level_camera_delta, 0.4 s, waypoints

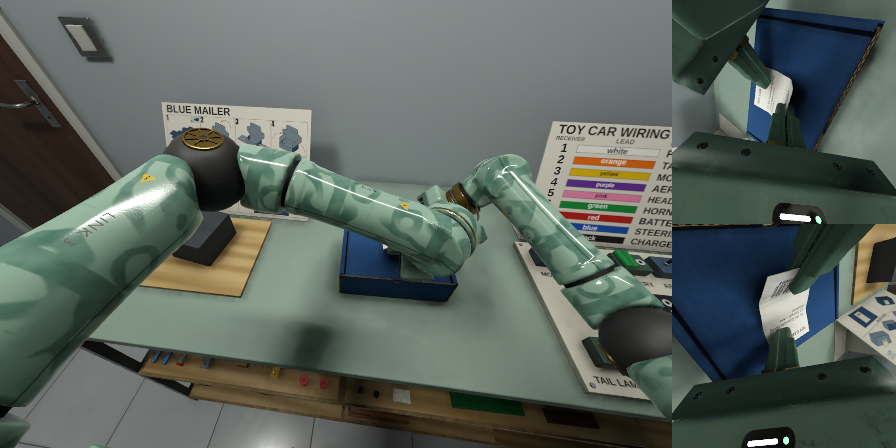R 168 427 385, -61 79 6, -79 -61 7, 0. L 140 405 321, 5 82 57, -7 57 -82, 0. Base. Head 8 46. Camera 1319, 0 72 70, 100 0 0

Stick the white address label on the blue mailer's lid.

R500505500499500499500 L499493485500500500530 B500500500
